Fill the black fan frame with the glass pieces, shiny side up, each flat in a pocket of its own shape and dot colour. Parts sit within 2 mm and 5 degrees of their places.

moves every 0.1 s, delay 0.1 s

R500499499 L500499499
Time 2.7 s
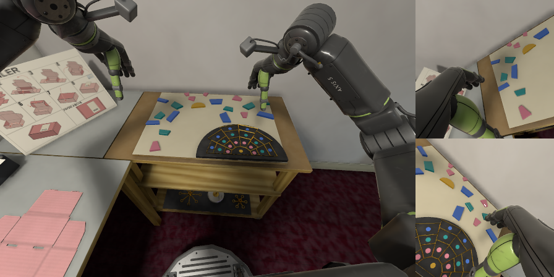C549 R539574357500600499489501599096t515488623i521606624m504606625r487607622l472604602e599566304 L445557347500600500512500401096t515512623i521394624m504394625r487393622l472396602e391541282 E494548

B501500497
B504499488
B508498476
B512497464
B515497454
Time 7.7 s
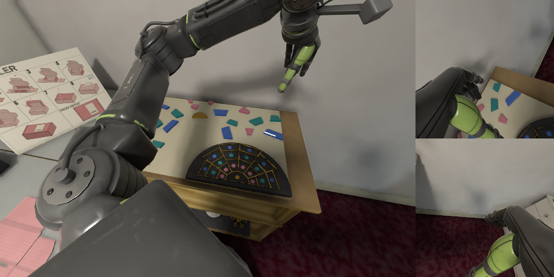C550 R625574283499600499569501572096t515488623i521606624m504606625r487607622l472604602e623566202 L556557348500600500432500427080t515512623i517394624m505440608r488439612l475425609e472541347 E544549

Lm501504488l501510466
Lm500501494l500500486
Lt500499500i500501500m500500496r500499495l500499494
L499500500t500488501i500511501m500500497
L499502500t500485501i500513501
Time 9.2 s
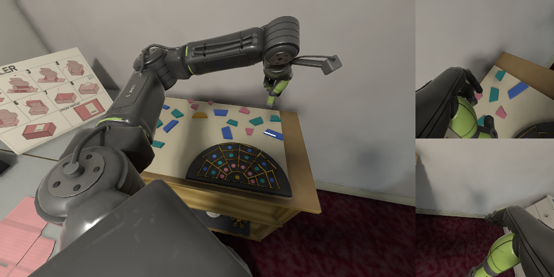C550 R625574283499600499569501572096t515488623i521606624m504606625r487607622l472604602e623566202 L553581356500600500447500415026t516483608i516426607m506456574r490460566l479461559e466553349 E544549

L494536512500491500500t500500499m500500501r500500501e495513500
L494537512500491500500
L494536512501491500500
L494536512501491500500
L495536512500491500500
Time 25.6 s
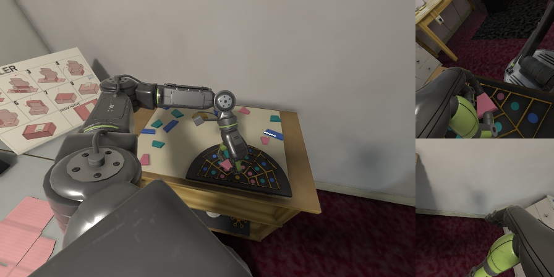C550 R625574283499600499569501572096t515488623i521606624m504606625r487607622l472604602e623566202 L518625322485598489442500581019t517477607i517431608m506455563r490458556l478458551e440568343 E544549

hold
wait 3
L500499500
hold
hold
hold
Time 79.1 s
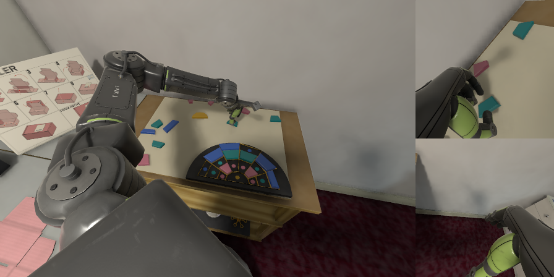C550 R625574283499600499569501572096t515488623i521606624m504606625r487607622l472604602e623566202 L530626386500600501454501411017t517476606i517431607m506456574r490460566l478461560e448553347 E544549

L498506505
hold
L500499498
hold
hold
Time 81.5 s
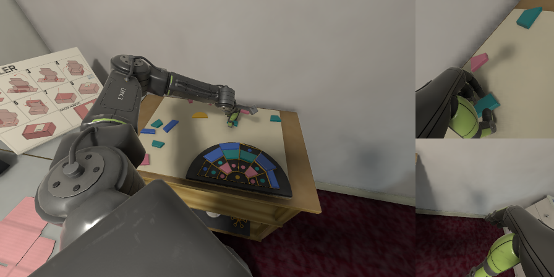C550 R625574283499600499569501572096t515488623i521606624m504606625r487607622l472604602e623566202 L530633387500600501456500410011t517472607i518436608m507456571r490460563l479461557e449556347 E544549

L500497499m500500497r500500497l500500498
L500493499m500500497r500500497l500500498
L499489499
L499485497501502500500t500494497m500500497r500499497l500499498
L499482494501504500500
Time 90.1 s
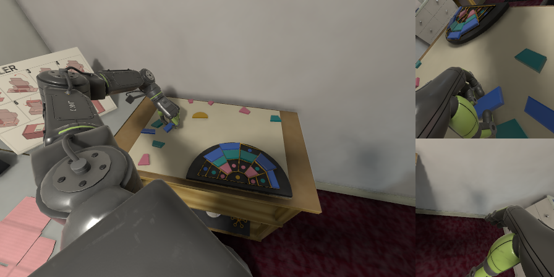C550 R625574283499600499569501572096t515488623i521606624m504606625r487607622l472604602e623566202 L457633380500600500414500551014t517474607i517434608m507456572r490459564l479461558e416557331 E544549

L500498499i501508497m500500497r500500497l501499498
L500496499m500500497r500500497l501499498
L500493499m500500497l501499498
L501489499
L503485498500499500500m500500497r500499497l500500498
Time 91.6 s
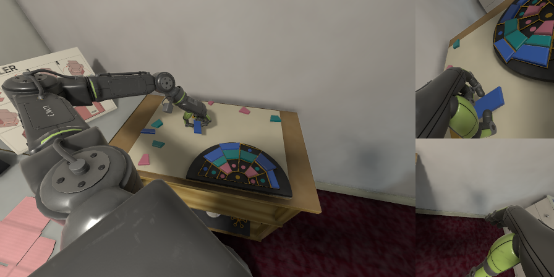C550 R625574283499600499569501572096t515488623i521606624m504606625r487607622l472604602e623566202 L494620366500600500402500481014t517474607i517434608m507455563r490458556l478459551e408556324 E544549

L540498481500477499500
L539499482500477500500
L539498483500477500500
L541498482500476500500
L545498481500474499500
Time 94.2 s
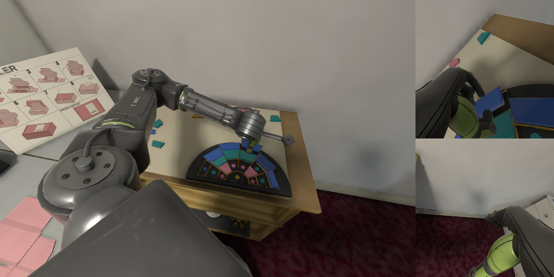C550 R625574283499600499569501572096t515488623i521606624m504606625r487607622l472604602e623566202 L542625345500600501459501409014t517474607i517434608m507455563r490458556l478459551e460566348 E544549

L500507499
L500504499
L499502500t500495498i501505498
Lt500498499i500502499
Lt500501500i500499500
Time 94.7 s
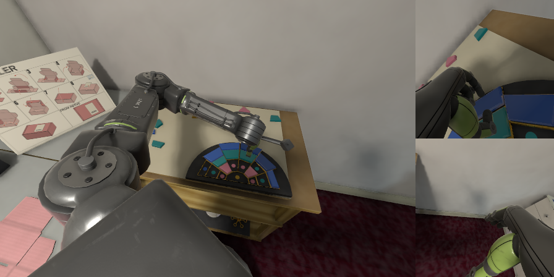C550 R625574283499600499569501572096t515488623i521606624m504606625r487607622l472604602e623566202 L543628345500600501459501409014t517474607i517434608m507455563r490458556l478459551e461567348 E544549

Lt500504500i500497500
Li500496500
hold
Lt499501500
L499495499t499501500
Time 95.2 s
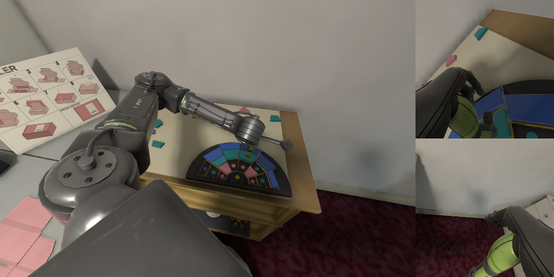C550 R625574283499600499569501572096t515488623i521606624m504606625r487607622l472604602e623566202 L542628345499600501459500409020t517478607i517430608m507455563r490458556l478459551e461567348 E544549

L500490499
L501485501t500499500m500501504r500502502l500501502
L504483504500499499500t500503500i499495500m500500506r500502506l500502505e503491501
L509486511499498499500m500500506l500501504e506492501
L514491519499496498500m500500506e508494501
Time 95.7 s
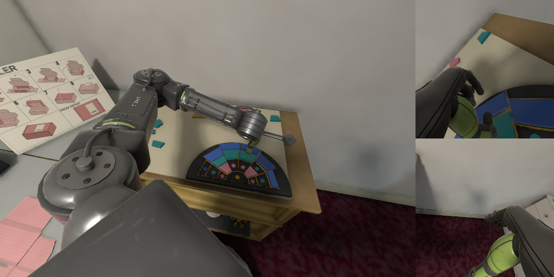C550 R625574283499600499569501572096t515488623i521606624m504606625r487607622l472604602e623566202 L544622346500600501460501408023t516480607i517427608m507456568r490460560l478460555e462563348 E544549

L521495528499494497500m500501505r500500502l500500502
L527498536499492496500r500500502
L532499542499491496500r500500502
L534499545499490496500r500500502l501500502
L535500546499490495500r500500502e534501496
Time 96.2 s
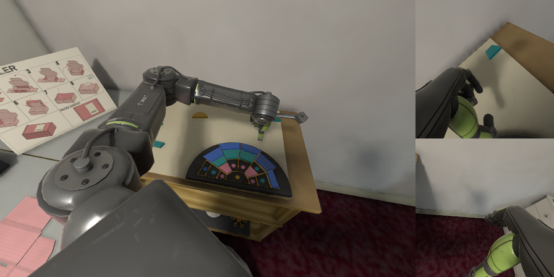C550 R625574283499600499569501572096t515488623i521606624m504606625r487607622l472604602e623566202 L558620365506600498473500404025t516481607i516425608m507457574r490460564l478460557e473564348 E544549

L535501546500490495500r500500502
L533504543500490495500l500501501
L530508539500491495500
L524513532501493496500
L518515525501494497500
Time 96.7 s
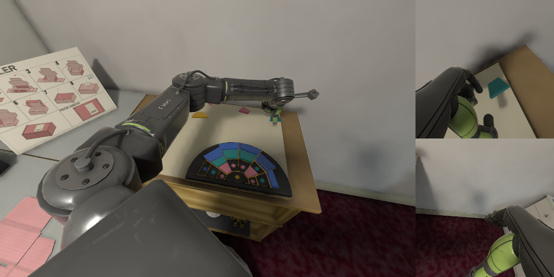C550 R625574283499600499569501572096t515488623i521606624m504606625r487607622l472604602e622566202 L575623389514599498490499400026t516481607i516425608m507457574r490460566l479461559e493567343 E544549

L512515516501496498500
L506513509501498498500
L502507503501499499500
hold
hold
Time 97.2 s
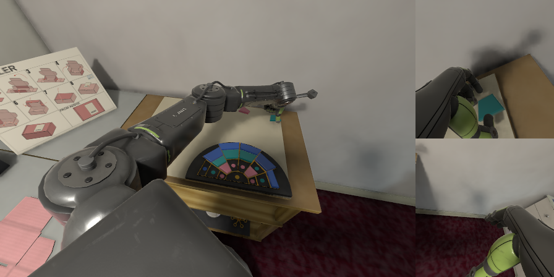C550 R625574282499600499569501572096t515488623i521606624m504606625r487607622l472604602e622566202 L580629395517599499496500400026t516481607i516425608m507457574r490460566l478461559e500570339 E544549

hold
L500505500
L500509499
L500509498
L499506500
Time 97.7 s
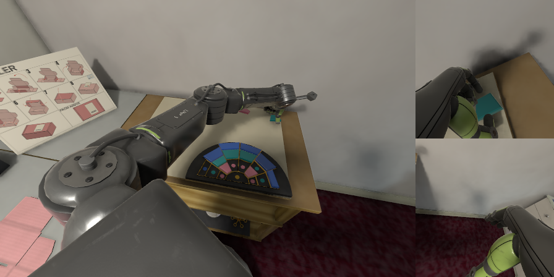C550 R625574282499600499569501572096t515488623i521606624m504606625r487607622l472604602e622566202 L580632395517599500495500400026t516481607i516425608m507457574r490460566l478461559e501572338 E544549

L499503500
Lt501495500i501505500
L499499499
Li500505500
Lt500500499
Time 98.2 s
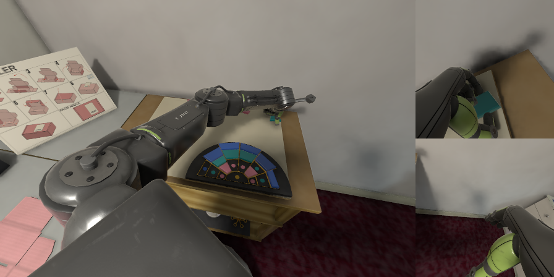C550 R625574283499600499569501572096t515488623i521606624m504606625r487607622l472604602e622566202 L580634395517599500495500400020t517478607i517429608m507457574r490460566l478461559e502573338 E544549

Lt499501499i500503499
Lt499497498i501505497m500500497r500500497l501499498
Lt500494498i501507497
Lm500500497r500500497l501500497
L499496499t501492498i501508498m500500497r500500497l500500498
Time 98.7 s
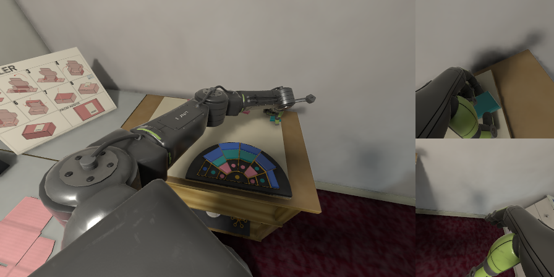C550 R625574283499600499569501572096t515488623i521606624m504606625r487607622l472604602e622566202 L580634395517599500496500400019t517477606i517431607m507457571r490460563l479460557e502573338 E544549

L499492499m500500497l500500498
L498488499m500500497r500500497l500500498
L496485498500501500500m500500497r500500497l500499498e494490505
L494482495500504500500
L487480488500510500500i501509497m500500497r499499498l500499498
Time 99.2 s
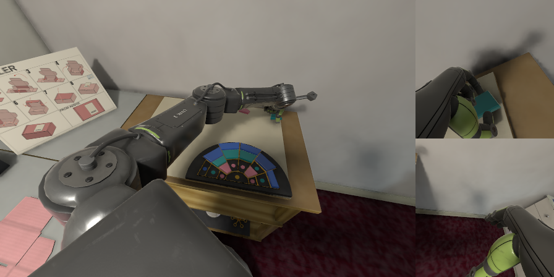C550 R625574282499600499569501572096t515488623i521606624m504606625r487607622l472604602e622566202 L579629394517599500494501400018t517477607i517431608m507456566r491460559l479460554e498569340 E544549

L479481480500515500500
L469483471500522500500
L461487462499528500500m500499499r500499498l500499498e435492515
L454491456499533500500e429493509
L451493452499536500500e429493502
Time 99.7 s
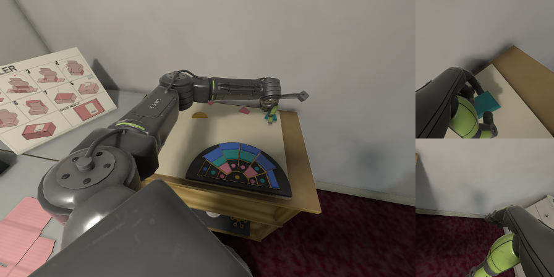C550 R625574282499600499569501572096t515488623i521606624m504606625r487607622l472604602e622566202 L565621379515599494457501410019t517477607i517431608m507456564r490459557l478459551e467565348 E544549

L449496450499538500500m500499499r500498499e434492496
L449499449499539501500
L450499449499538501500
L450499449499538500500
L450499449499539500500
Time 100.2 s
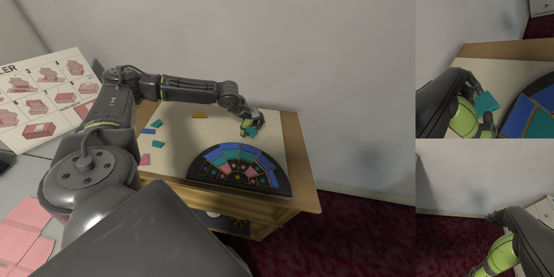C550 R625574283499600499569501572096t515488623i521606624m504606625r487607622l472604602e623566202 L538620352506599485409500458019t517477607i517431608m507455562r490457555l478458551e435561342 E544549

L450499449499538500500
L453499452499536500500
L457499455499534500500
L465503463499528501500
L472508471499522501500
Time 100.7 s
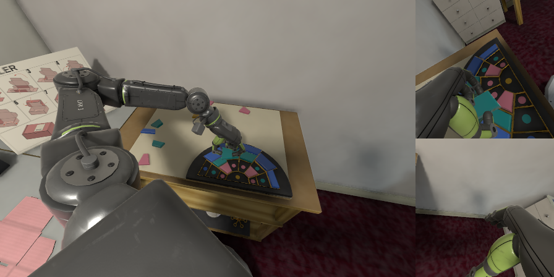C550 R625574283499600499569501572096t515488623i521606624m504606625r487607622l472604602e623566202 L516620329497599484401500517019t517477607i517431608m507455562r490457555l478458551e420559335 E544549

L481511480499515500500
L488511488499509500500
L495507494
hold
L500500499
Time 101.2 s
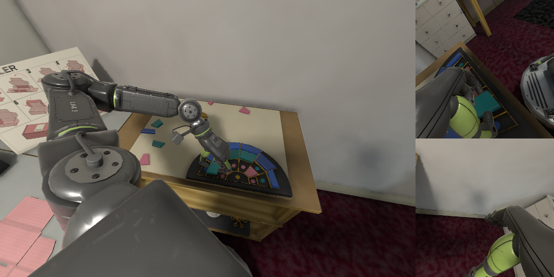C550 R625574283499600499569501572096t515488623i521606624m504606625r487607622l472604602e623566203 L506625320493598484409500541019t517477607i517431608m507455562r490457555l478458551e417559332 E544549

hold
hold
L499502499500501500500
L499506500
L499508500
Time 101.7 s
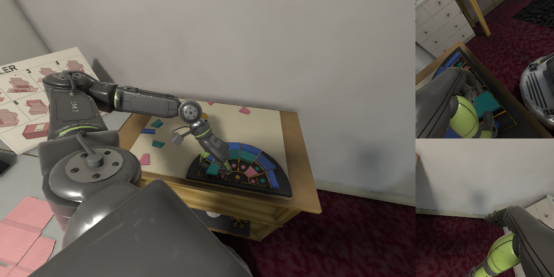C550 R625574283499600499569501572096t515488623i521606624m504606625r487607622l472604602e623566203 L506627320492598484409500542019t517477607i517431608m507455562r490457555l478458551e417559332 E544549

L500507500501500499500
L500505499
L499503499t499494498i501507497
Lt500498499i501503499
Lt500501500i500499500
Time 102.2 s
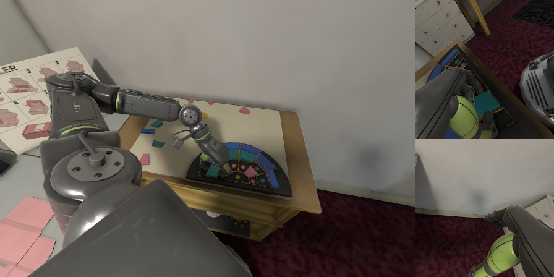C550 R625574283499600499569501572096t515488623i521606624m504606625r487607622l472604602e623566203 L506630320493599485409500542019t517477607i517431608m507455562r490457555l478458551e418560333 E544549

Lt500503500i500497500
Lt500504500
hold
L500498499t500501500
L500495499t500499500
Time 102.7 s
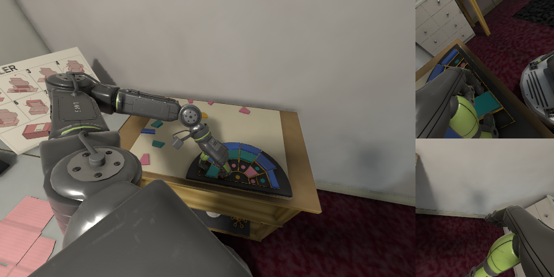C550 R625574283499600499569501572096t515488623i521606624m504606625r487607622l472604602e623566202 L506630320493599485409500542025t517481607i517428608m507455562r490457555l478458551e417560333 E544549

L500491499i500499500m500501505r500501502l500501501
L498486500500499500500m500501506r500502506l501502505
L496482501500497500500t500496500i500503500m500501511r500503510l501503509
L491483504500492500500t499497499i500503499m500501507l501501507
L485486508501487500500t500497500m500500505l500500504
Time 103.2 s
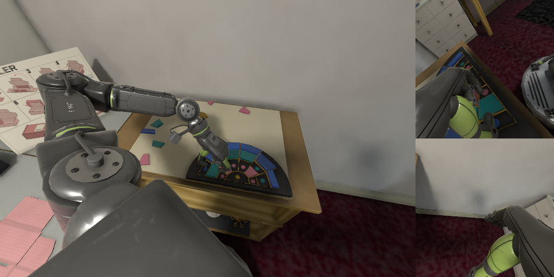C550 R625574283499600499569501572096t515488623i521606624m504606625r487607622l472604602e623566202 L504623321494599485407500536019t517477606i517429608m507457573r490460565l479461559e413557329 E544549

L477491512502481499500t500498499i500502499m500500501
L470496516503475499500t500499500i500500501e466485463
L465499519503470500500i500502500l500500499e465485456
L463499521503468500500i500499500l501500500e470485454
L462499522503467500500e476483455
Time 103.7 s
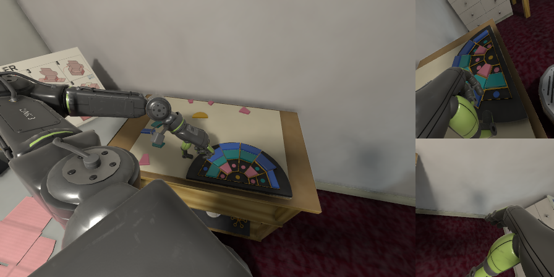C550 R625574283499600499569501572096t515488623i521606624m504606625r487607622l472604602e623566203 L490621330501599488400500495017t517476606i517431608m507456574r490460566l479461559e400551314 E544549

L462499522503467501500i500499500e481483458
L463499522503467502500e486485463
L463499521503467502500e490489467
L463499522503467502500e491498469
L464500522503467502500
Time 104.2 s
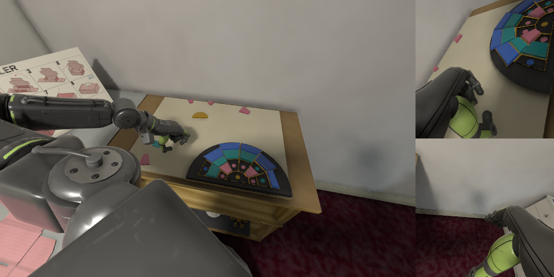C550 R625574283499600499569501572096t515488623i521606624m504606625r487607622l472604602e623566203 L467621343504600496426501432018t517476606i517430607m507456574r490460566l479461560e390543289 E544549

L465502521502469503500
L468504520502471503500
L474510517502476502500
L480514513501481502500
L487515509500487502500
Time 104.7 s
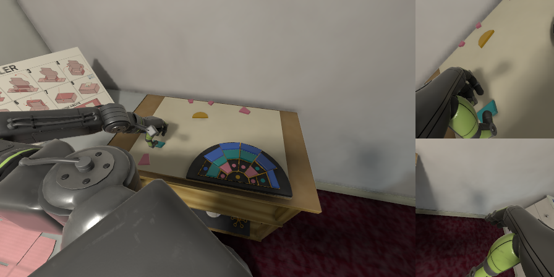C550 R625574283499600499569501572096t515488623i521606624m504606625r487607622l472604602e623566203 L452625352502600500464501407018t517476606i517430607m507456574r490460566l479461560e388549282 E544549

L493513505500493501500e500513503
L497507502500497501500
hold
hold
L501499499
L501500499
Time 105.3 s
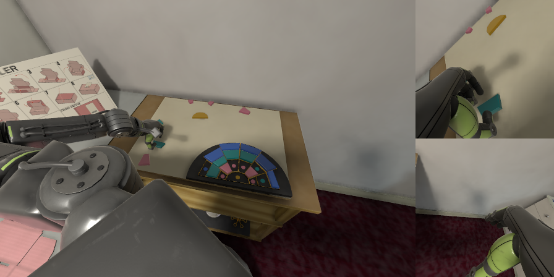C550 R625574283499600499569501572096t515488623i521606624m504606625r487607622l472604602e623566203 L448630354500600500473500404018t517476606i517430607m507456574r490460566l479461560e387554283 E544549

L501503499
L500507499
L500508499
L500507499
L501504500
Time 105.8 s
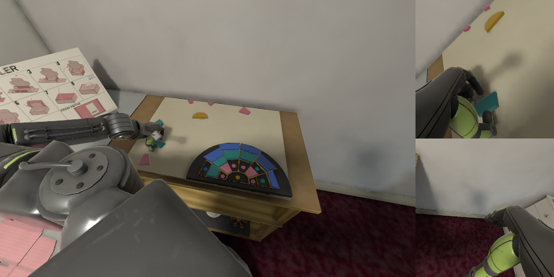C550 R625574283499600499569501572096t515488623i521606624m504606625r487607622l472604602e623566202 L448634354500600500473500404018t517476606i517430607m507456574r490460566l479461560e388556284 E544549

L501501500t501496500i501504500
Lt501495500
Li500505500
Li500505500
Li500504500
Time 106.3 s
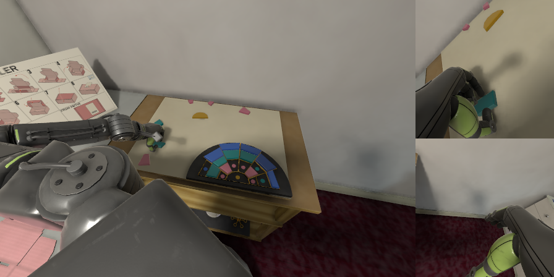C550 R625574283499600499569501572096t515488623i521606624m504606625r487607622l472604602e623566203 L448634354500600500473500404011t518472606i517435608m507457574r490460566l479461560e388556284 E544549

Lt499501499i500501499
Lt500498498i501503498m500500498r500499498l500500498
Lt500496498i501505498m500500497r500500497
Lm500500497r500500497l500500497
Lt500494498i501507498m500500497r500500497
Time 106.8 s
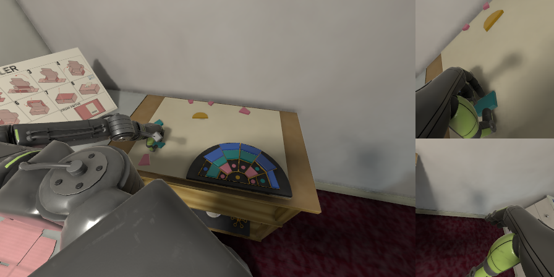C550 R625574283499600499569501572096t515488623i521606624m504606625r487607622l472604602e623566203 L448634354500600500473500404011t517472606i518435608m507456572r490460564l479461558e388556284 E544549

L501497500m500500497r500500497l501500498
L501494500i501507497m500500497r500500497l501499498
L501490499
L503486498m500500497r500500497l500500498
L506482497
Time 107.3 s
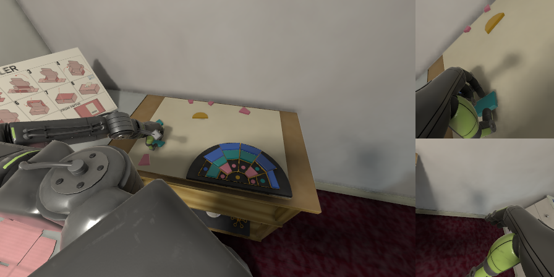C550 R625574283500600499569501572096t515488623i521606624m504606625r487607622l472604602e623566202 L449630354500600500473500404011t517472607i518436608m507456567r490460559l479460554e388554283 E544549

L515480495500503501500m500500497r500499498l500500498
L526481493500506501500e502502510
L539485497500508500500e506506526
L551488503500510500500m500499498r499499499l500499499e512506545
L562492503500512500500e523506560
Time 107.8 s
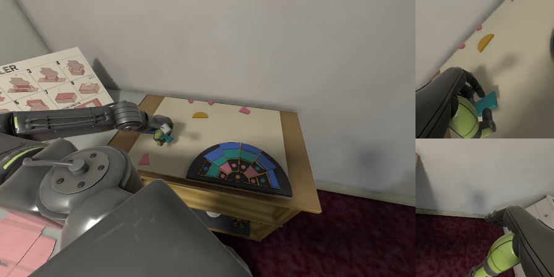C549 R625574283500600499569501572096t515488623i521606624m504606625r487607622l472604602e623566203 L466621353500600500462500407011t517472607i518436608m507456564r490459557l479460552e391555295 E544549

L569497498500513500500e532506566
L572499491500513500500r500499499l500499499
L571499484500513500500
L567499476500512499500
L565499470500512499500
